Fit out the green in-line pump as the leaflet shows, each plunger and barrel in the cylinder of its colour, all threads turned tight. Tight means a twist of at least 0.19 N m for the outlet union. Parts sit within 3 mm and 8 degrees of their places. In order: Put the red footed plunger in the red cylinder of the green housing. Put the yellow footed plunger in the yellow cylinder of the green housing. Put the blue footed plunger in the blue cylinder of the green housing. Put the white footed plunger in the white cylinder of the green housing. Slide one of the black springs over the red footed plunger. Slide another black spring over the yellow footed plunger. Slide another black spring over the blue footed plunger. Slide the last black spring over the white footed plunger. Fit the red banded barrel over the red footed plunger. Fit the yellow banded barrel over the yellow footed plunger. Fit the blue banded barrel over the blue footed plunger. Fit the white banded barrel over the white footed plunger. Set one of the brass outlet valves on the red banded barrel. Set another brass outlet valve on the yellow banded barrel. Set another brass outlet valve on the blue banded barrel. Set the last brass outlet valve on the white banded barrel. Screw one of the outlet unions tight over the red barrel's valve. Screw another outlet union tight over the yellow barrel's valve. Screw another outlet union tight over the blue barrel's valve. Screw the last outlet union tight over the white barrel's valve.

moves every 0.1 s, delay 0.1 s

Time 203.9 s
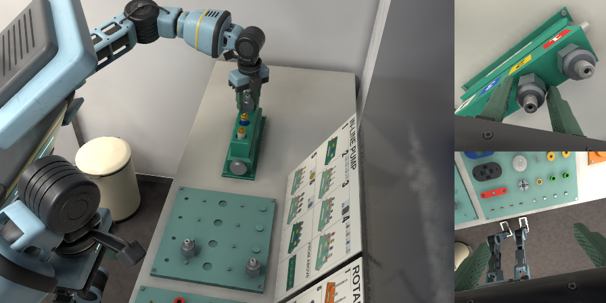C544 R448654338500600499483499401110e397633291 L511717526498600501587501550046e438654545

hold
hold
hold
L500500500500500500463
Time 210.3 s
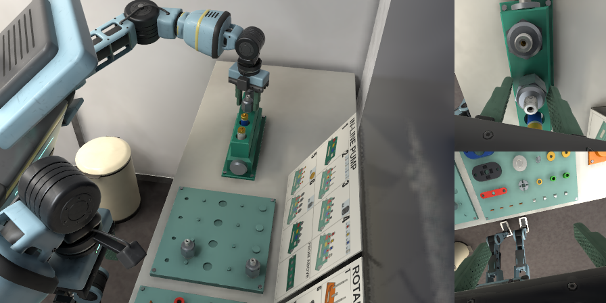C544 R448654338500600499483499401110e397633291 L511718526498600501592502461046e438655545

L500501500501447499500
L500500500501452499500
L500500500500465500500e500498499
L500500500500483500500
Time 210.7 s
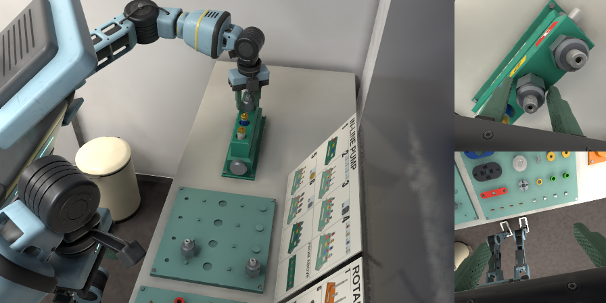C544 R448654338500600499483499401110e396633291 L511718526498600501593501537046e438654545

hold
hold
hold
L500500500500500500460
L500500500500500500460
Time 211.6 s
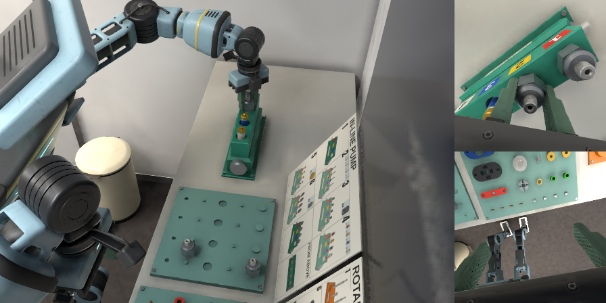C544 R448654338500600499483499401110e397633291 L512718526498600501586501550033e438654545

L500500500499542500500e500500500
L500500500499551501500
L500500500499555501500
L500500500499556501500e499502500
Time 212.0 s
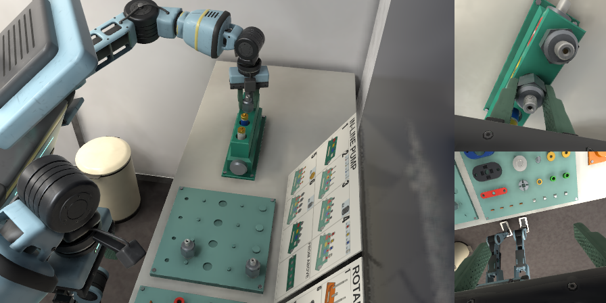C544 R448654338500600499483499401110e396633291 L512718526499600502600501497033e438654545

L499500500499556501500
L499500500499556501500
L499500500499556501500e501501500
L500500500499556502500
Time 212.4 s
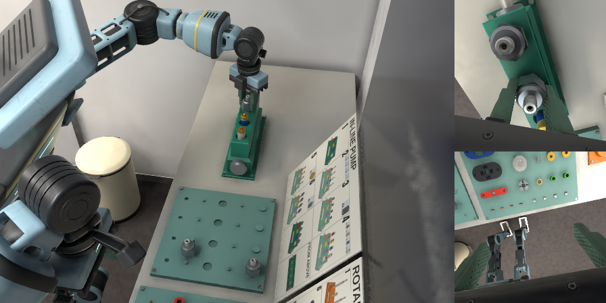C544 R448654338500600499483499401110e396633291 L512718526499600501565502424033e437655546

L500500500499556502500
Re499500500 L499500500500556501500e501500499
L499500500500556501500
L499500500500556501500
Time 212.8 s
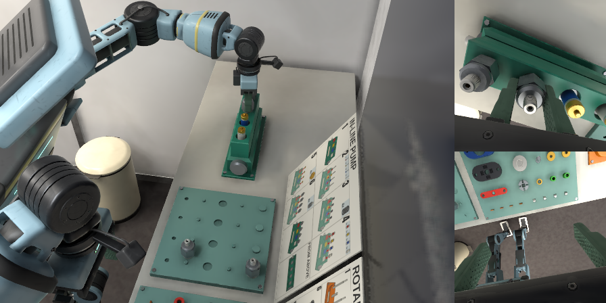C544 R448654338500600499483499401110e396633291 L512718526499600501487501401033e437656546

L499500500500556501500e501500500
L500500500500556501500
L500500500500556501500
L499500500500556501500e501499500
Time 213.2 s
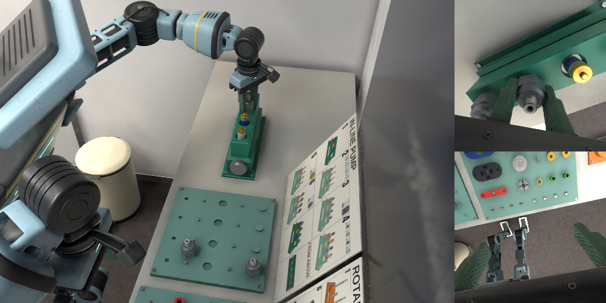C544 R448654338500600499483499401110e396633291 L512718526499600501418500442033e437656546

L499500500500556501500
L500500500500556501500
L500500500500556501500
L500500500500556501500e501500499
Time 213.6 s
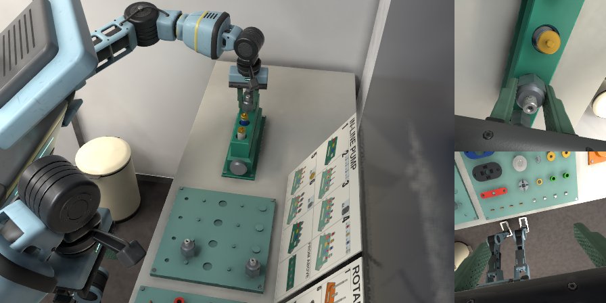C544 R448654338500600499483499401110e396633291 L512718526499600501402499522033e437657546

L500500500500556501500
L500500500500556501500
L500500500500554501500e501498499
L500500500500549501500
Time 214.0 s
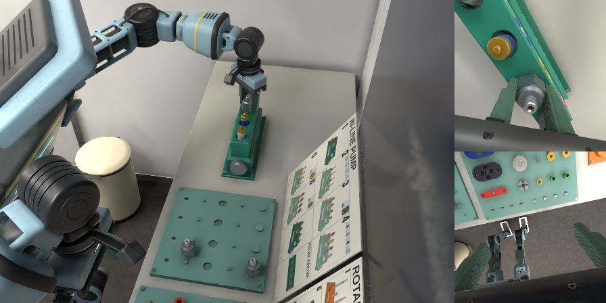C544 R448654338500600499483499401110e396633291 L512718526499600501450499587033e437658546

L500500500500535501500
L500500500500517501500
hold
hold
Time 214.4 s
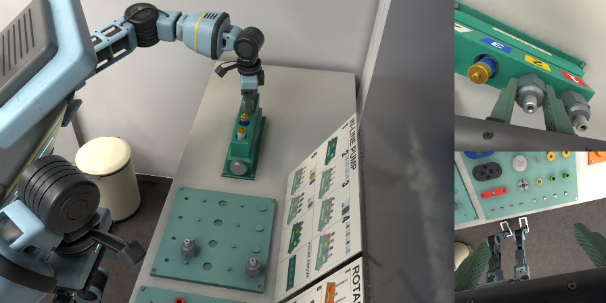C544 R448654338500600499483499401110e396633291 L512718526499600501500499600033e437657546

L500500500500500501513
hold
hold
hold
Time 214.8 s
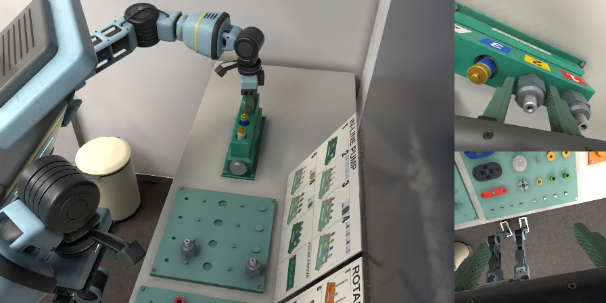C544 R448654338500600499483499401110e396633291 L512718526499600501500499600042e437657546

L499500500500498500500
L499500500501488500500
L500500500501475500500
L501500500500461500500
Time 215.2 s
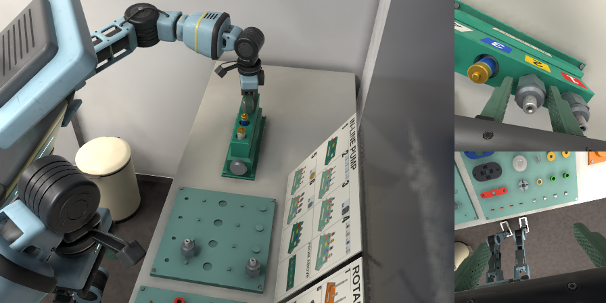C544 R448654338500600499483499401110e396633291 L511718526498600501493499600046e437657546

L500500501500450500500e500496500
L500500501500445500500
L500500499501444500500
L500500500501444500500
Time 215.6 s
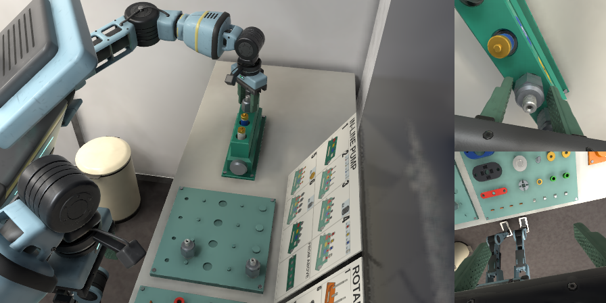C544 R448654338500600499483499401110e396633291 L511718526498600501440498580046e438657546

L500500500500444500500e501498500
L500500500500444500500
L500500500501444500500
L500500500501444500500e500498500
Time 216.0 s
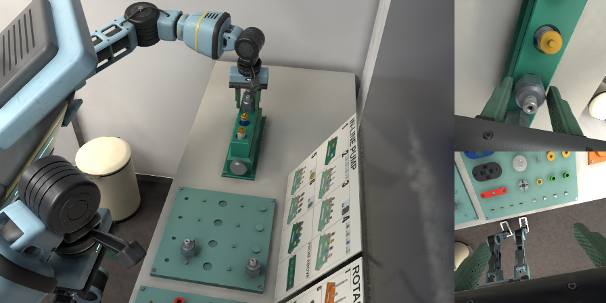C544 R448654338500600499483499401110e396633291 L512718526498600501400498498046e438657545

L500500500500444500500
L500499500500444500500
L499501500501444500500e500498501
L500500500501444500500
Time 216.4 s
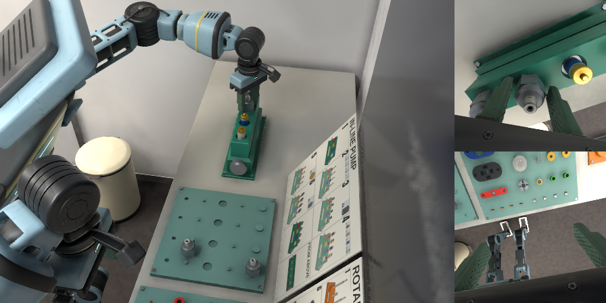C544 R448654338500600499483499401110e396633291 L511718526498600501434499425046e438656545

L500500500500444500500
L500500500500444500500e500498501
L500500500501444500500
L500499500501444500500
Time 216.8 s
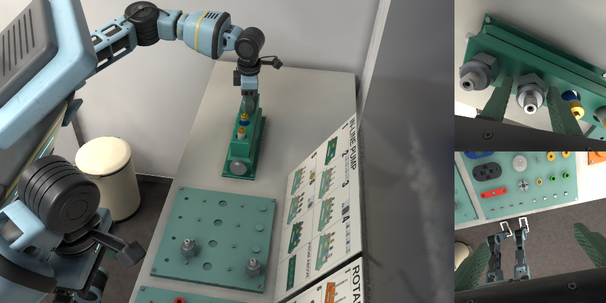C544 R448654338500600499483499401110e396633291 L511718526498600501512501401046e438656545

L500501500500446500500e500497500
Re501502500 L500500500500455500500
L500500500500467500500
L500501500501482500500
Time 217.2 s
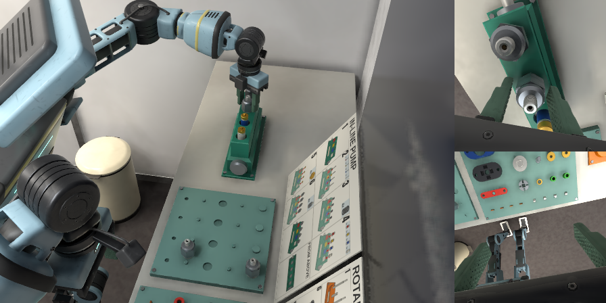C544 R448654338500600499483499401110e396633291 L512718526498600501577502437046e438655545

L501498500
L500500500500499500500
hold
L500500500500500500460
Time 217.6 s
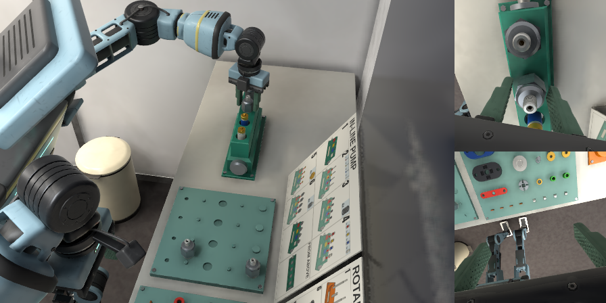C544 R448654338500600499483499401110e396633291 L512718526498600501587502450046e438655545

L500500500500501500460
L500500500500501500460
L500500500500500500490
L500500500500508500490e500498499
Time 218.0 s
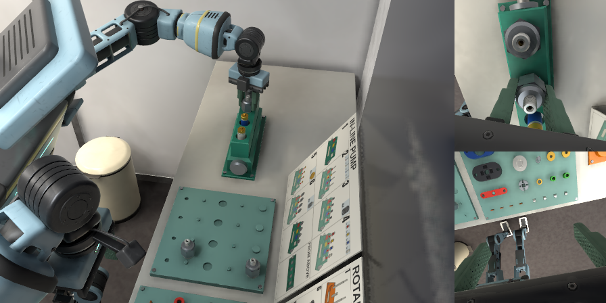C544 R448654338500600499483499401110e396633291 L512718526498600501586502450033e438655545

L500500500500523500490
L500500500500538500500
L500500500499548500500e500501501
L500500500499553500500
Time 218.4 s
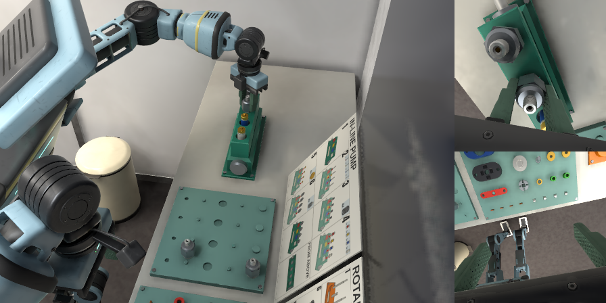C544 R448654338500600499483499401110e396633291 L512718526498600501559502420033e438655545

L500500500499556501500e500500501
L500500500499556501500
L500500500499556501500
L499500500499556501500e500499501
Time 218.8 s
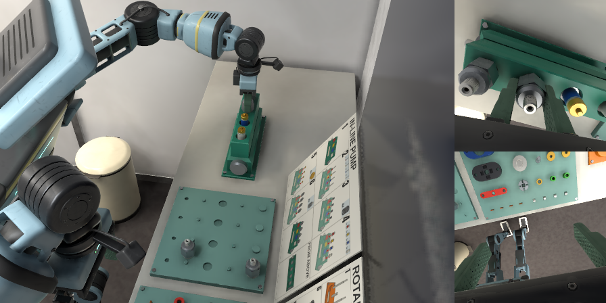C544 R448654338500600499483499401110e396633291 L512718526498600501481501402033e438656545

L499500500499556501500
L500500500499556501500
L500500500499556501500e500501500
L500500500499556501500
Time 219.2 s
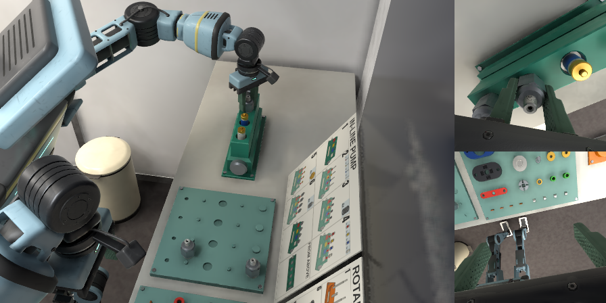C544 R448654338500600499483499401110e396633291 L512718526499600502415500448033e438656546

L500500500499556501500
L499500500499556501500e501500500
L499500500499556501500
L500500500499552502500
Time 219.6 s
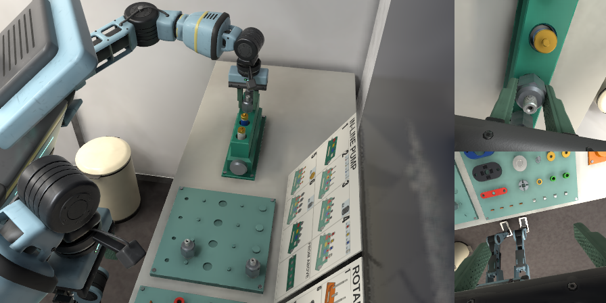C544 R448654338500600499483499401110e396633291 L512718526499600501404499528033e437657546

L500500500500545502500
L500500500500537501500e501499499
L500500500500531501500
L500500500500526501500
